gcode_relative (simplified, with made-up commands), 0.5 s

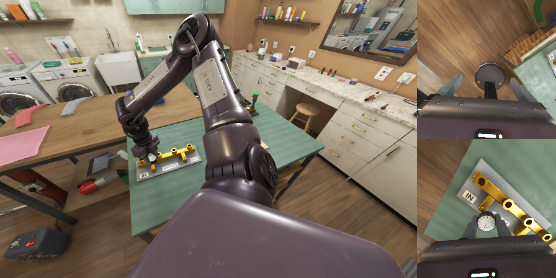R 462 -370 96, 0 0 -100, -7 -100 0, 39. L 470 100 334, 0 0 -100, 0 -100 0, 110. Base. Head -70 44. Camera 83 -79 614, 24 -68 -69, -94 -34 0

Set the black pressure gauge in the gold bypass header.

T1 G91 G1 X8.0 Y9.5 Z-10.1 A0.1 B-0.1 C6.1 S0.0
T2 G91 G1 X-0.3 Y-0.4 Z0.2
